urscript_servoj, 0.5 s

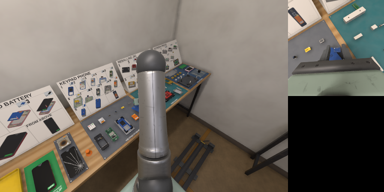R joints 41 36 -1 121 139 23 31, 507 -333 46, 64 -23 -73, -43 -90 -10, 36. Torso joints 511. Base. Camera -7 92 707, 54 -51 -67, -69 -72 0
servoj([0.7071, 0.6228, -0.0128, 2.1135, 2.4270, 0.4031, 0.5407])
rq_move(172)
set_torso([0.511])
set_base([0.000, 0.000, 0.0000])

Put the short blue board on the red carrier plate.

servoj([0.6820, 0.6601, -0.0380, 2.1081, 2.4625, 0.4356, 0.5151])
